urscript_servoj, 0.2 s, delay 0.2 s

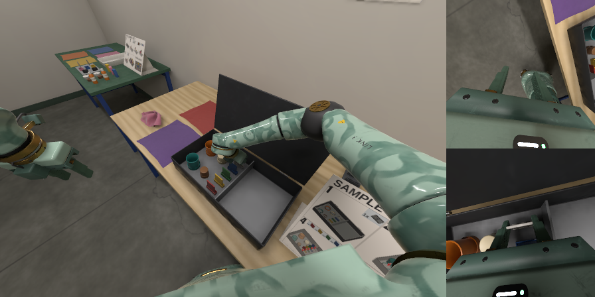R joints 86 16 -119 79 -148 93 105, 538 -182 67, 29 -44 -85, -82 -57 1, 44. L joints 110 71 -105 119 -122 94 15, 431 335 261, 17 -2 -99, -8 -100 0, 50. Torso joints 379. Base. Head -12 48. Camera 129 -16 614, 65 -14 -74, -21 -98 0
servoj([1.5074, 0.2734, -2.0771, 1.3828, -2.5852, 1.6271, 1.8270]) # right
rq_move(152) # right
servoj([1.9126, 1.2431, -1.8412, 2.0726, -2.1258, 1.6490, 0.2553]) # left
rq_move(140) # left
set_torso([0.379])
set_base([0.000, 0.000, 0.0000])
set_head([-0.2085, 0.8376])

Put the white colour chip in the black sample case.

servoj([1.4847, 0.2645, -2.0776, 1.3593, -2.5931, 1.6129, 1.8329]) # right
rq_move(165) # right
